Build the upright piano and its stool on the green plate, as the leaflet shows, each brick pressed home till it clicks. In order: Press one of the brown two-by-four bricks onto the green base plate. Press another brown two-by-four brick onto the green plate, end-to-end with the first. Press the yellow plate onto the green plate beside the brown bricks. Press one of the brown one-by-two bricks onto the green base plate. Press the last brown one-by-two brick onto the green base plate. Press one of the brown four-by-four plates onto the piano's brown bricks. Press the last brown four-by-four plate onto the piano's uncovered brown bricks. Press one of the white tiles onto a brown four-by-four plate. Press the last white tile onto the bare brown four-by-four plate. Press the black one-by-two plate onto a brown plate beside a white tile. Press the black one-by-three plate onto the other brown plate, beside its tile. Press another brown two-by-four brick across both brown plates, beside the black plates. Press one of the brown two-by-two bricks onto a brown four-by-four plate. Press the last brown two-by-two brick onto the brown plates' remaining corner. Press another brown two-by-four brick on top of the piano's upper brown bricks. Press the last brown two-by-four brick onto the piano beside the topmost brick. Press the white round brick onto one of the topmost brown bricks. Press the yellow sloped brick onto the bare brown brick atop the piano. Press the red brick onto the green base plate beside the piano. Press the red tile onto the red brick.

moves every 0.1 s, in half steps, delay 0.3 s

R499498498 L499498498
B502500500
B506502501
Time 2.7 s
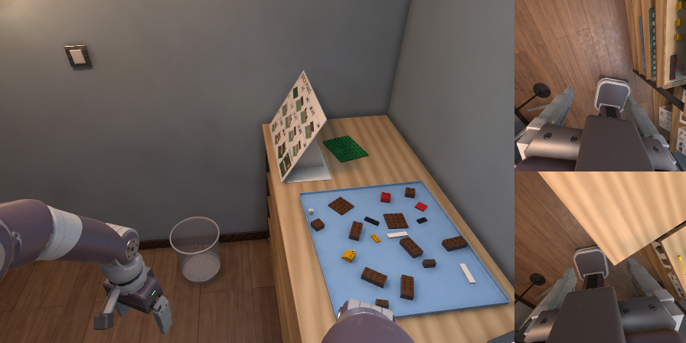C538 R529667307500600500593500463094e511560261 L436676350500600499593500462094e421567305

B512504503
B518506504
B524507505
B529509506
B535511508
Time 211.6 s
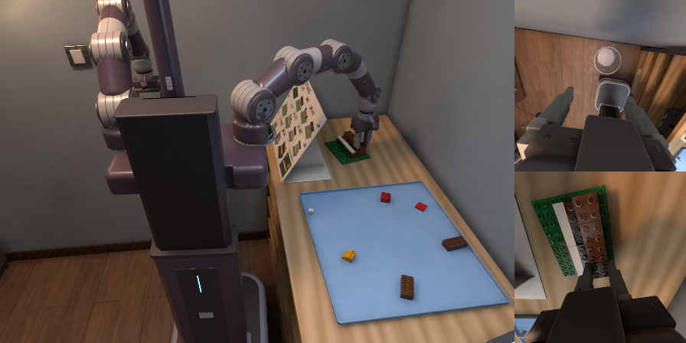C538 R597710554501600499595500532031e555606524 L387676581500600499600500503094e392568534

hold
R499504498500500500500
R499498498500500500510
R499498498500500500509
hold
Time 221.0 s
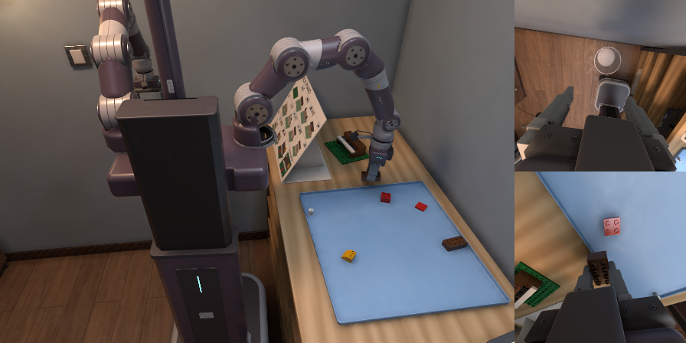C538 R592703500493600503475501403031e558588490 L387676581500600499600500502094e392569533

R498492586505538503500
R497492588507538504500
R497494590507538504500
R498492595505538503500
R496494600505538505500
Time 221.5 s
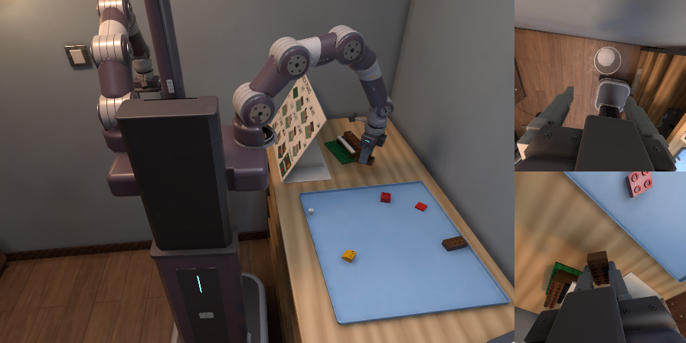C538 R591701522493599509442503418031e556589502 L387676581500600499600500502094e392569533

R497494605507536506500
R497494605507536504500
R497496597505534503500
R497498588505530505500
R498500572505522503500
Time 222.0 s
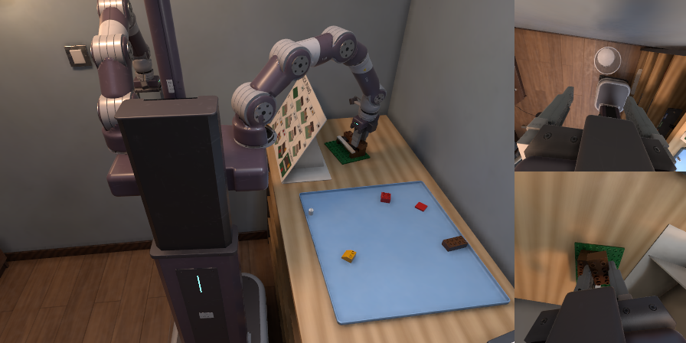C538 R590701549492598515417502444031e554593515 L387676581500600499600500502094e392569533

R498502553503516503500
R499504535504512501500
R497508520502508501500
R498510508
R498508501
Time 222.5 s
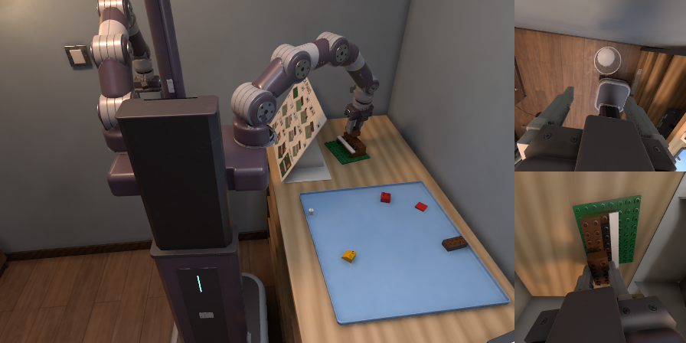C538 R590701571493598520406500465031e552601525 L387676581500600499600500502094e392569533

R499504498
R499500498
hold
hold
hold
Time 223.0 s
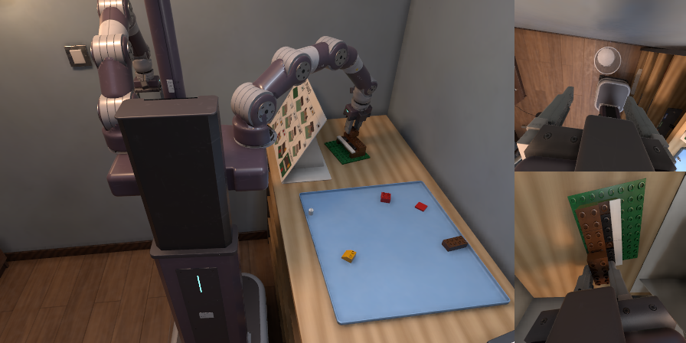C538 R590704574493598521405500469031e552604527 L387676581500600499600500502094e392569533

hold
R497496495
hold
hold
hold
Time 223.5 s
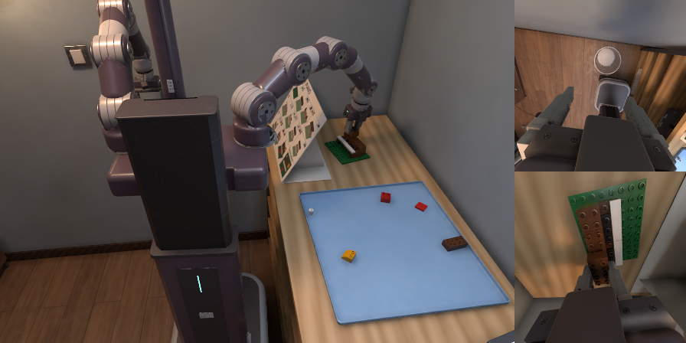C538 R590704574493598521405500469031e552604527 L387676581500600499600500502094e392569533

R499502498
R501506498502500499500
R500506500
R498506499
R498510499
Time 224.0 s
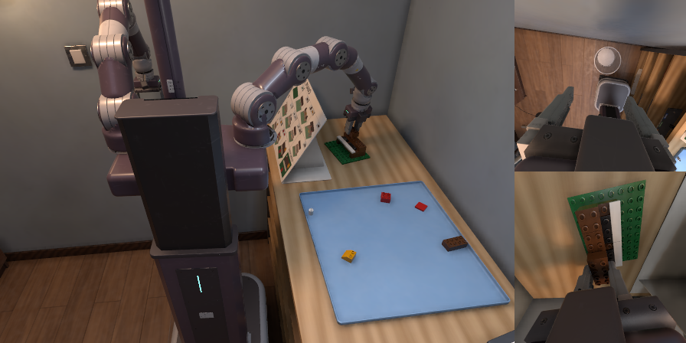C538 R590704573493598521405500469031e552604527 L387676581500600499600500502094e392569533

R498514499
R498522499498500499500
R498528499
R498528499
hold
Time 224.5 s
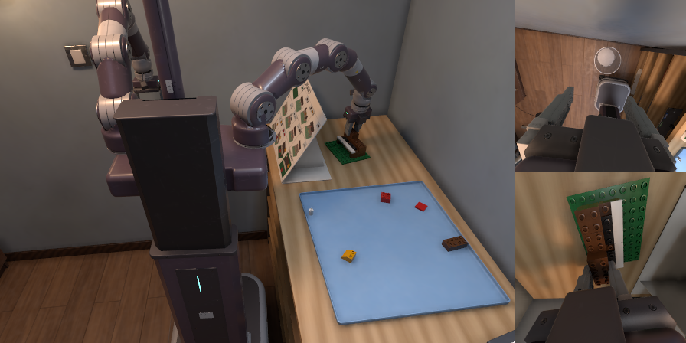C538 R590706573494597522405501469031e552606527 L387676581500600499600500502094e392569533

hold
R499510498
R499500498500500500510
R499498498500500500509
hold
hold
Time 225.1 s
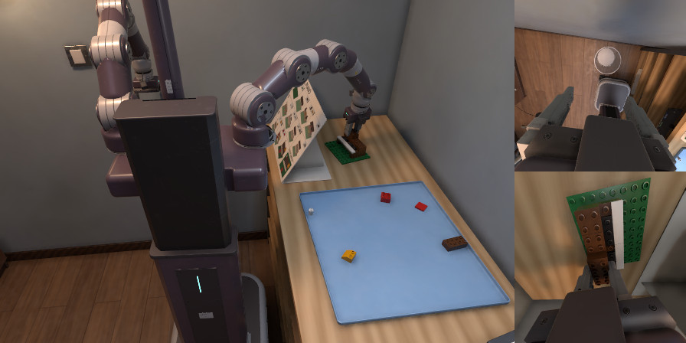C538 R590706573494598521405501469031e552607527 L387676581500600499600500502094e392569533

R497490495
R502472486500502500500
R508456471500506500500
R520458441498514499500
R529468413498522499500
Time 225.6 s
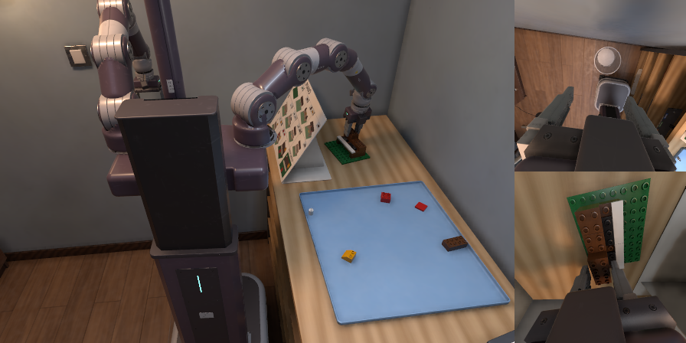C538 R590706573494598521405501469040e552605527 L387676581500600499600500502094e392569533

R535478398496528499500
R537488392496530501505
R537494392496532501500
R537498392496534499500
R537500392497536497500
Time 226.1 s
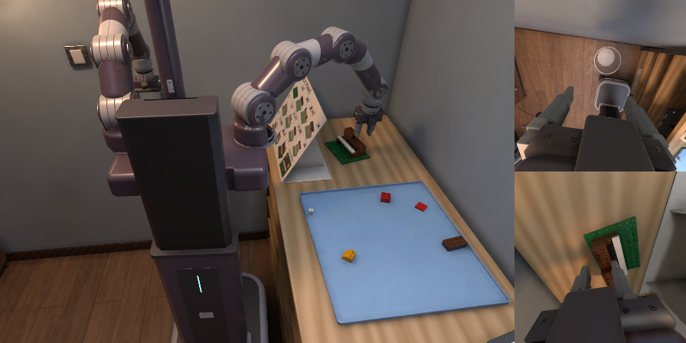C538 R598697553499598521401501487041e554594517 L387676581500600499600500502094e392569533

R536502394497538497500
R535502398498538499500
R533504399498538499500
R534506401499538498500
R532506403499538496500
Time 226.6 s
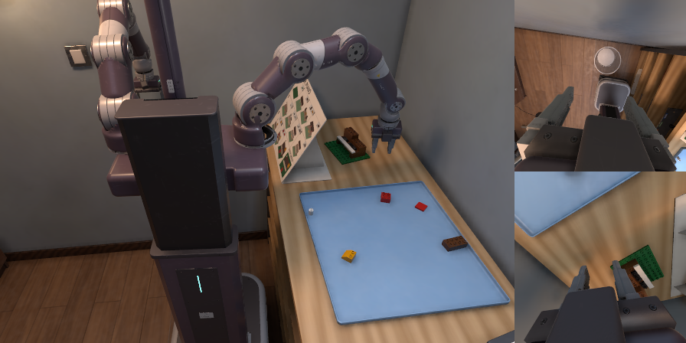C538 R608697525506598518402502520045e559590501 L387676581500600499600500502094e392569533

R531506405499538496500
R533506405501540496500
R533508405501538496500
R534508401501538496500
R535508400503538497500
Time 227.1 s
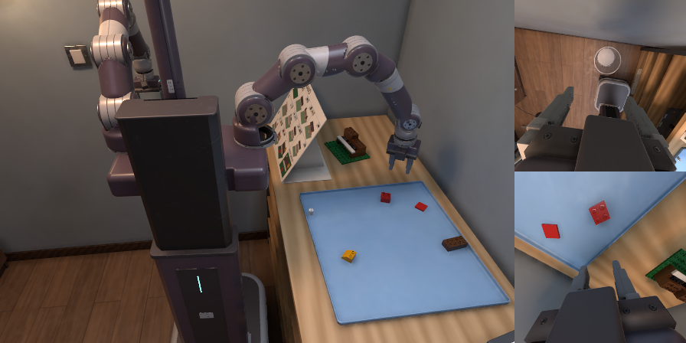C538 R618699499514598515415504553045e563591487 L387676581500600499600500502094e392569533

R535510398503538495500
R538512394503538495500
R538512394503536495500
R538512394503532495500
R536514396505530495500
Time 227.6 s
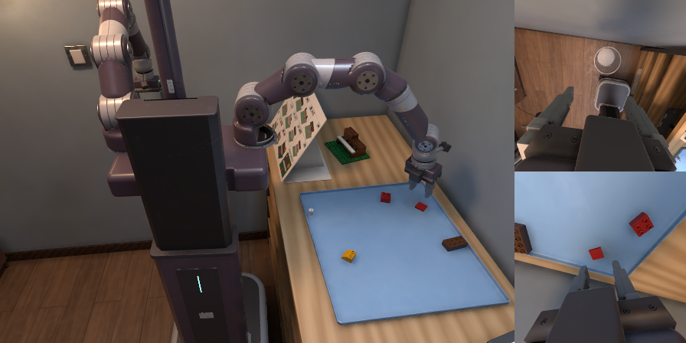C538 R628702472521597512439504579045e565597472 L387676581500600499600500502094e392569533

R534514403505528495500
R530514417503524495500
R524514434502518494500
R518514449501514496500
R511514466501510498500
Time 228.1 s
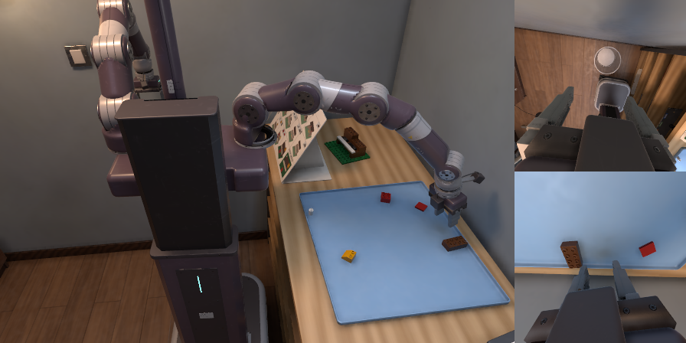C538 R638706445527596510464500593045e567611457 L387676581500600499600500502094e392569533

R505514481501506498500
R503508490
hold
hold
hold
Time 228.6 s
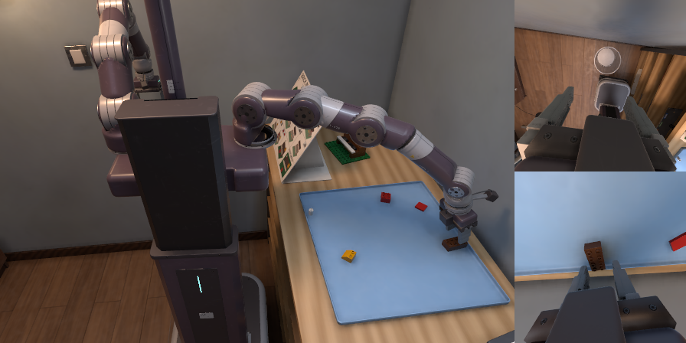C538 R642710434530595508474500597045e567624451 L387676581500600499600500502094e392569533

hold
R498498501
R499498504
hold
hold
hold
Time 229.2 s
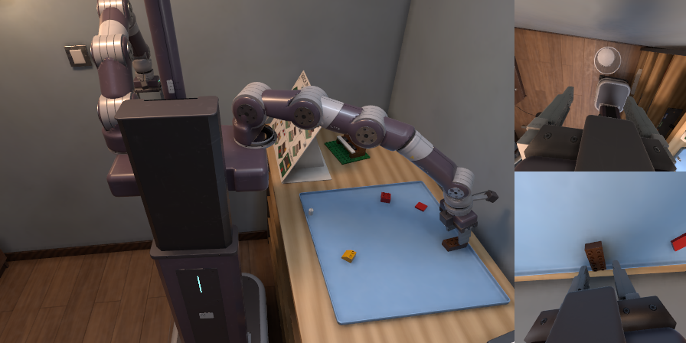C538 R642710434530595508474500597045e566624451 L387676581500600499600500502094e392569533

R498512491
R500528485
R501532490
R501528498
R498516499
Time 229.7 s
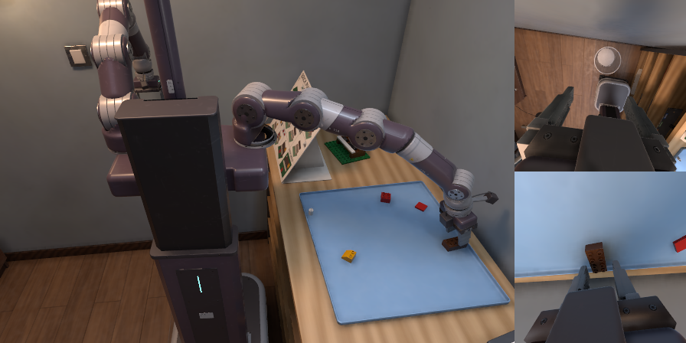C538 R642713433530595508474500597045e566626451 L387676581500600499600500502094e392569533

R498504501
hold
R498498501501500498460
R498498499500500500460
R498498499500500500469
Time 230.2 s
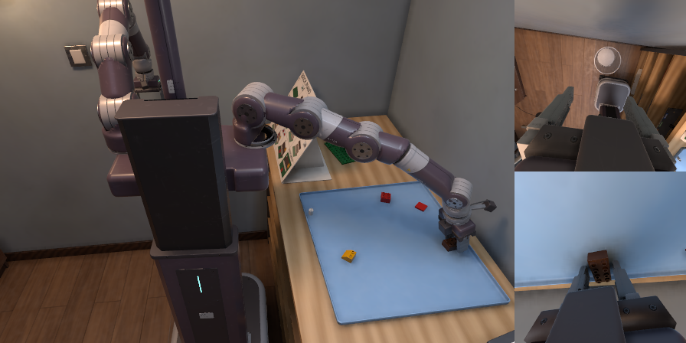C538 R642718433530595508474500597045e566636450 L387676581500600499600500502094e392569533

hold
hold
hold
R491480518498496499500
R483462541498488501500
R472456567497480505500
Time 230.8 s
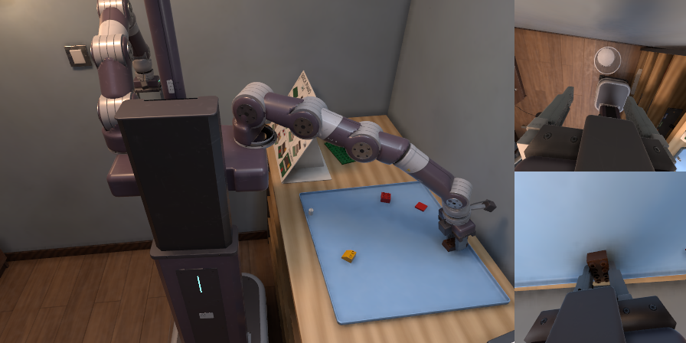C538 R643718433530595508474500597031e566635450 L387676581500600499600500502094e392569533

R461464591496472507500
R458468605496468507500
R458474605498466506500
R460478603498462506500
R461478601498460506500
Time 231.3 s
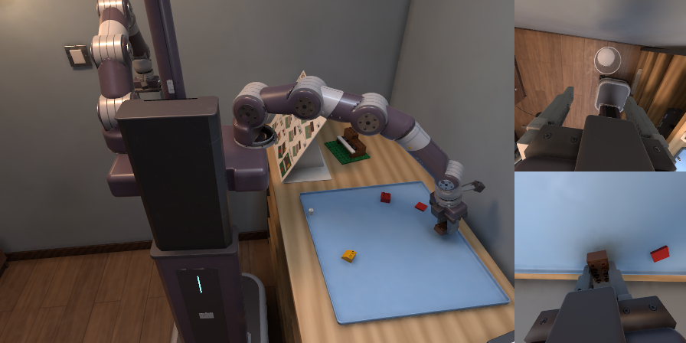C538 R637711446528596510461502592031e567615457 L387676581500600499600500503094e392569533

R462480597498462506500
R463482594500462506500
R464484590500460506500
R464484588501460504500
R467484586501462502500
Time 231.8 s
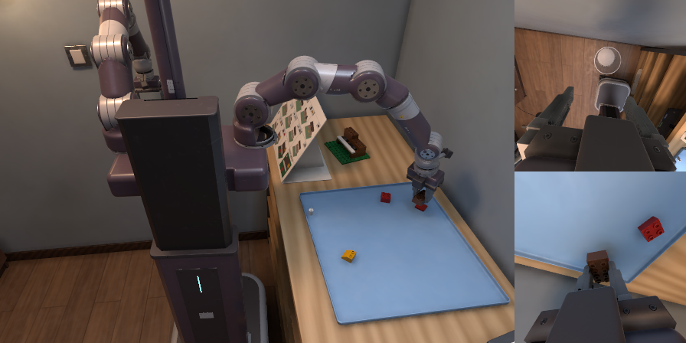C538 R627705474519597514432503573031e566601471 L387676581500600499600500502094e392569533

R467486584503462503500
R467486584503460503500
R465486586503460503500
R466484588506462502500
R466486590506462502500
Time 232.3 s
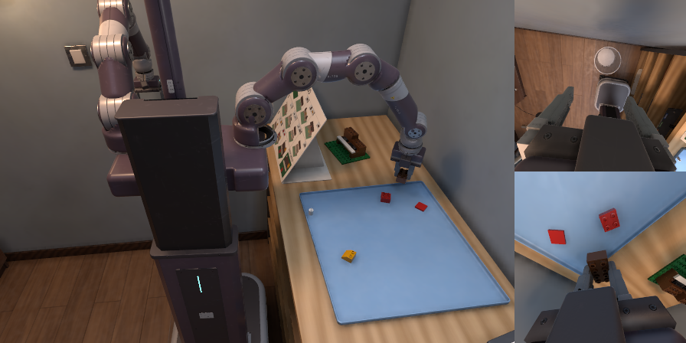C538 R618701498510598520410500544031e564595483 L387676581500600499600500502094e392569533

R463486594506462502500
R461486599506462500500
R460486603508462500500
R460486605508464500500
R463488600508468500500
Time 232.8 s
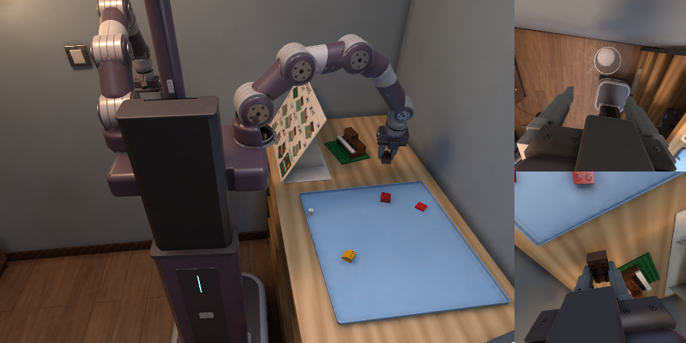C538 R608698523500597524400498509031e561593496 L387676581500600499600500502094e392569533

R466492588508472500500
R473496571506478500500
R479500555506484500500
R484504535504490499500
R491508520502494499500
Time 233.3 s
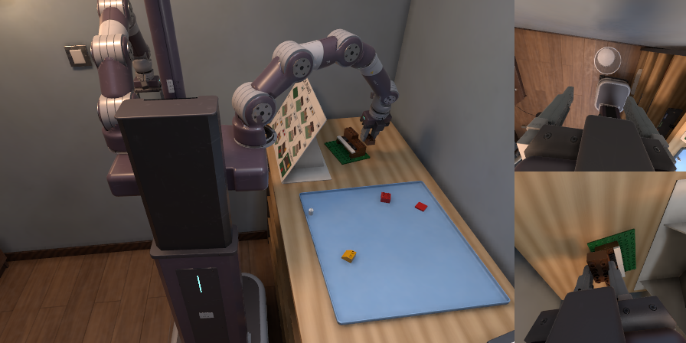C538 R598696549492596528402498478031e557594510 L387676582500600499600500502094e392569533

R496510509
R498508501
R499504498
hold
hold
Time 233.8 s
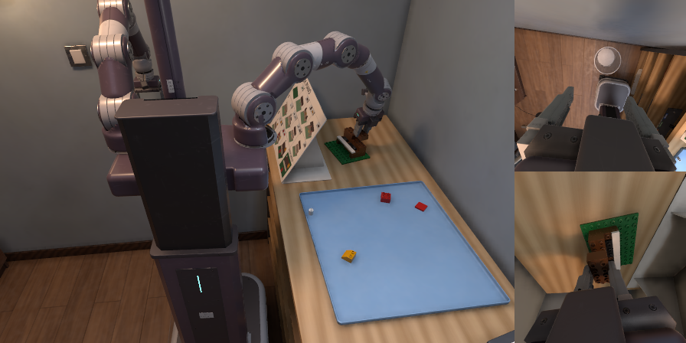C538 R595698559490595530405500469031e556597515 L387676581500600499600500502094e392569533

hold
hold
hold
hold
R497496495
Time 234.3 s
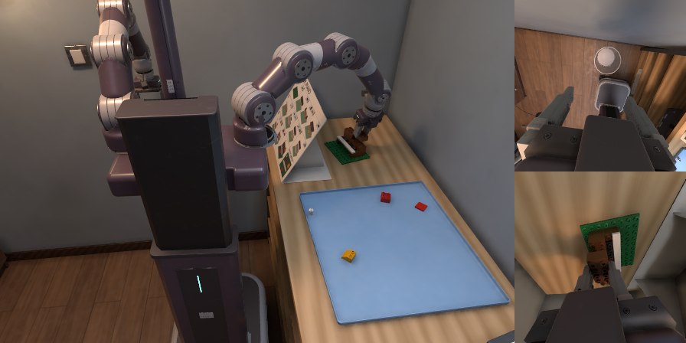C538 R595699559490595530405500469031e556598515 L387676581500600499600500502094e392569533

hold
hold
R498498499
R498500499
R499510498
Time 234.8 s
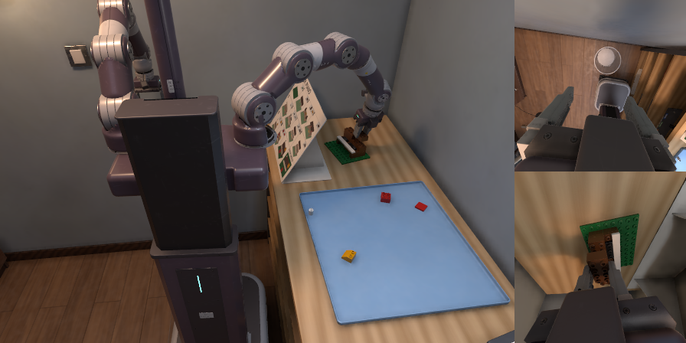C538 R595699558490595530405500469031e556597515 L387676581500600499600500502094e392569533

R497520497
R498522499
R498520499
R498512499
R497508497
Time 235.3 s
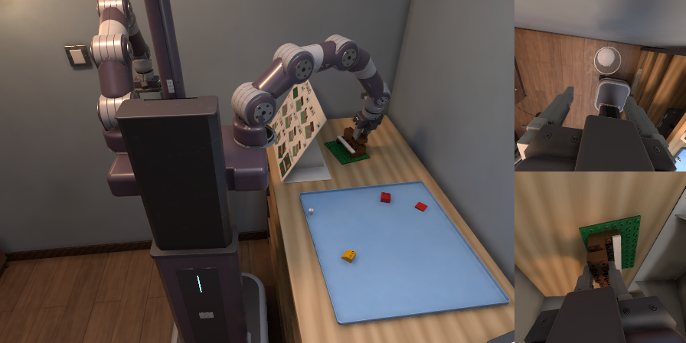C538 R595702558490595530405500469031e557599515 L387676581500600499600500502094e392569533

R496510499501498498500
R498514499
R498520501
R498526501
R498526501498500501500
